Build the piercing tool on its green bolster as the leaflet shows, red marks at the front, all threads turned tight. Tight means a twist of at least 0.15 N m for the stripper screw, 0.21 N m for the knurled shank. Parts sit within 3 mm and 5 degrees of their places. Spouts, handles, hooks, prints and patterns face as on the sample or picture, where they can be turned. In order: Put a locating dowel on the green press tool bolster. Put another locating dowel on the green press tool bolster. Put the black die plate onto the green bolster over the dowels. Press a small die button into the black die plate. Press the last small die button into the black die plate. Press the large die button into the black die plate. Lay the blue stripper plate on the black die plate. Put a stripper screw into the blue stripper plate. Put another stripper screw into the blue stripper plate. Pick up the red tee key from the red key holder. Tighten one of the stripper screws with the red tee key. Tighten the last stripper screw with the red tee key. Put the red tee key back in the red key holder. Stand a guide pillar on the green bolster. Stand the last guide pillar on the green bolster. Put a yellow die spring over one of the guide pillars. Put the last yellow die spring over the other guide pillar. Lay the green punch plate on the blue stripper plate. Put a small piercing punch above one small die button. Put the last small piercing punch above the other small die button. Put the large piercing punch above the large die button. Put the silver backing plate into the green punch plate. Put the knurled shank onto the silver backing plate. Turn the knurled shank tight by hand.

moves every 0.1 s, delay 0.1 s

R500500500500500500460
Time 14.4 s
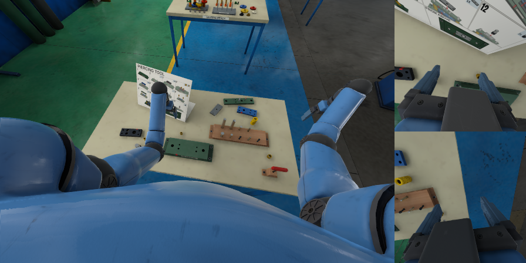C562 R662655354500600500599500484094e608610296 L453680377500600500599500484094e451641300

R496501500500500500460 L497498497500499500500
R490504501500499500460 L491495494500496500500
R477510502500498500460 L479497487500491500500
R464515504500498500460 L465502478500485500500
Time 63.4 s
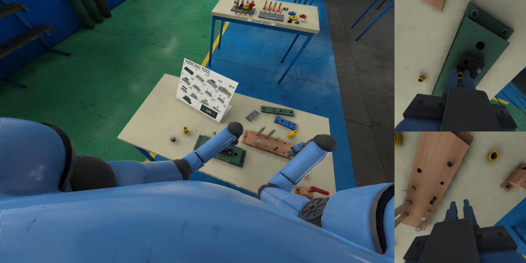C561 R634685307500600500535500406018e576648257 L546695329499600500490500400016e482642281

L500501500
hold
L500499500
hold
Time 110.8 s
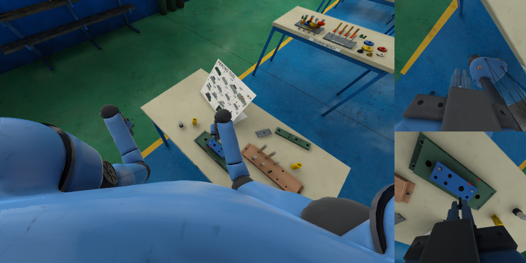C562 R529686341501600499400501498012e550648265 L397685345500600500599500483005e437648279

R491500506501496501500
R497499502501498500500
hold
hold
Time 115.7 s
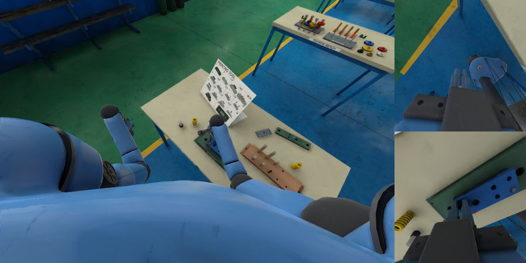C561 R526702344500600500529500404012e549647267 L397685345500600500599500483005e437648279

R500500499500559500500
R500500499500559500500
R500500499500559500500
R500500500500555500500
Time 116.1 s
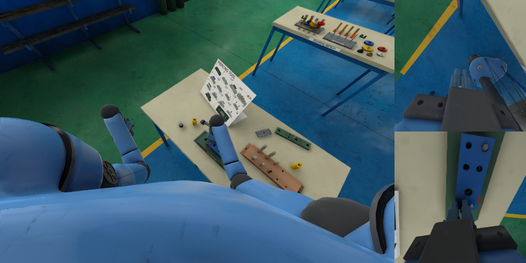C562 R526702343500600500443500418012e549647267 L397685345500600500599500483005e437648279

R500500500500534500500
hold
hold
R500500500500500500500
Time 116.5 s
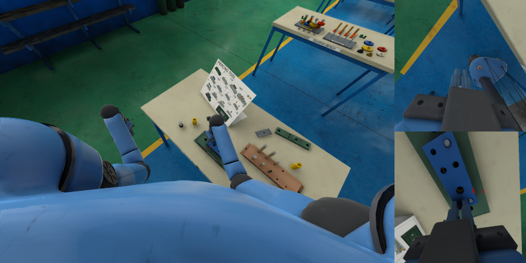C561 R526702344500600500415500447012e549647267 L397685345500600500599500483005e437648279

hold
R500500500500500500510
R500500500500500500509
R500499500
R500498500
hold
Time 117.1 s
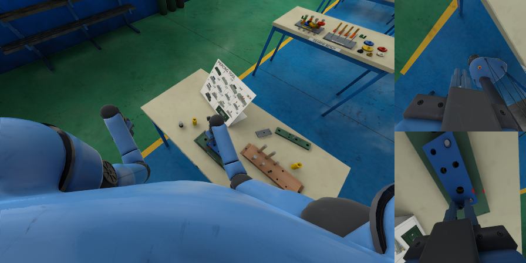C561 R526702344500600500415500447022e549647267 L397685345500600500599500483005e437648279

hold
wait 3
R500493500
R501487499500499500500
R507484496500491500500
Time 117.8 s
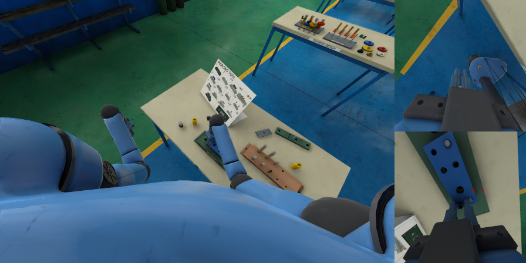C561 R526701344500600500415500447021e548647267 L397685345500600500599500483005e437648279

R512485492500482500500
R515490491500478500500
R515497491500478500500
R511500493499483500500
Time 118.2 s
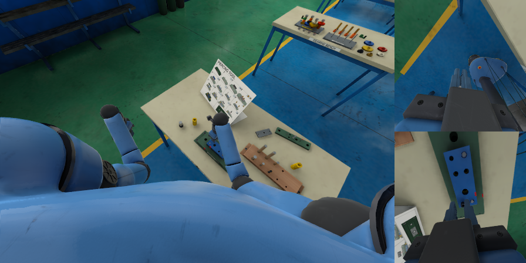C561 R530695341500600500429500430021e550648264 L397685345500600500599500483005e437648279

R507500496499489500500
R503501498500495500500
hold
hold
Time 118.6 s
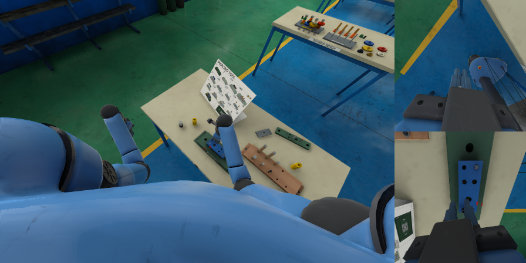C561 R534695339500600500443500418021e551648262 L397685345500600500599500483005e437648279

R500499500
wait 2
B500501497
B499504490
B498509480
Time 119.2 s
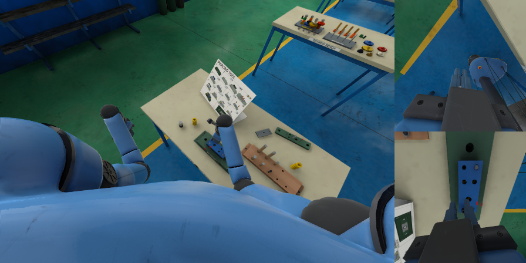C561 R534695339500600500443500418021e551648262 L397685345500600500599500483005e437648279

B498514469
B498519459
B497523450
B497526442
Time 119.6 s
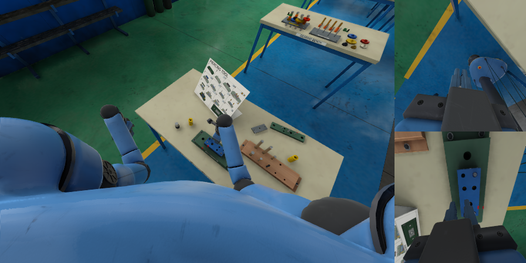C561 R534695339500600500443500418021e551648262 L397685345500600500599500483005e436648279

B497529435
B497531430
B496533425
B496534423
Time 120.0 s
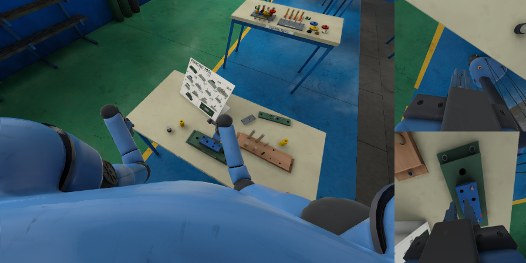C561 R534695339500600500443500418021e551648262 L397685345500600500599500483005e437648279

R500500500 B497534422
B497534423
B497533425
B496532428
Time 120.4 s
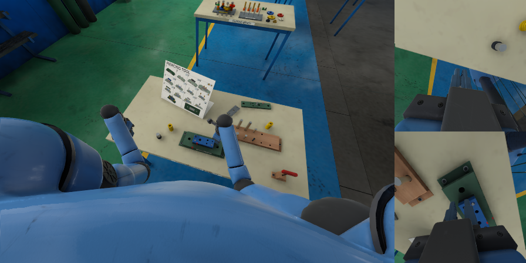C561 R534695339500600500443500418021e552648263 L397685345500600500599500483005e437648279

B497529434
B497527440
B497523448
B497519456
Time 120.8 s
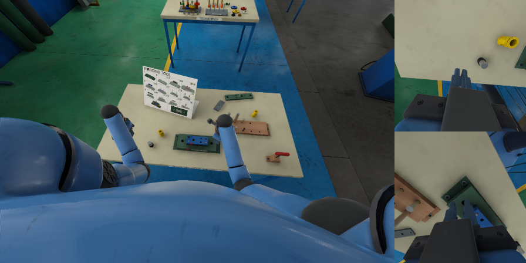C561 R534695339500600500443500418021e552648262 L397685345500600500599500483005e437648279

B498515466
B498510476
B499505487
hold
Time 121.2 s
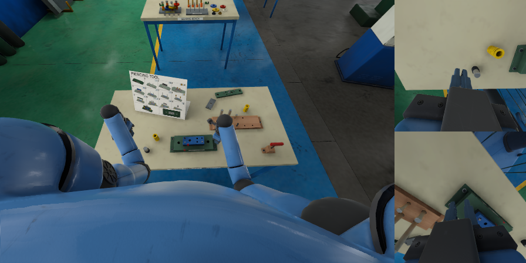C561 R534695339500600500443500418021e552648262 L397685345500600500599500483005e437648279

hold
hold
hold
hold
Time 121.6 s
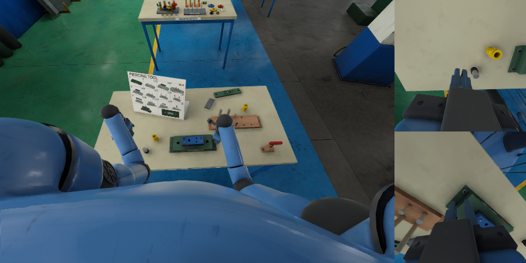C561 R534695339500600500443500418021e551648262 L397685345500600500599500483005e437648279

R503500504500494500511
R508500508500486500500
R516500515500474500500
R523500523500463500500
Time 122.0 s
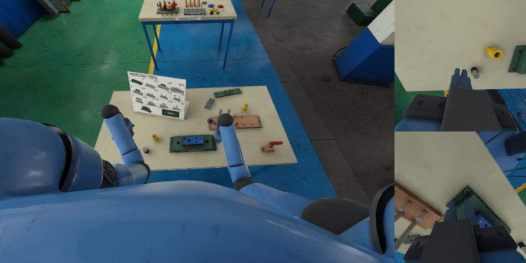C561 R536695341500600500451500413021e552648264 L397685345500600500599500483005e437648279

R526501528500457500500
R527501529500453500500
R528501528500452500500
R528501528501452500500
